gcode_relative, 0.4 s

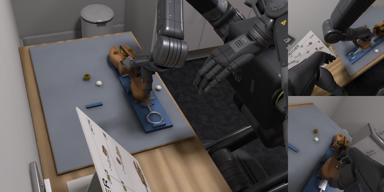R 451 -59 72, -1 0 -100, 8 -100 0, 35, tips 15 12 125, 15 79 125, 7 45 63, -10 43 56, -22 42 51. L 310 107 208, 0 0 -100, -100 0 0, 96, tips 15 12 123, 21 -106 124, 4 -106 125, -13 -107 122, -28 -104 102. Camera 715 605 718, -27 -66 -70, -95 30 9

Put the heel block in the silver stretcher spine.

T1 G91 G1 X0.0 Y0.1 Z-2.8 A0.0 B0.0 C0.0 S20.3
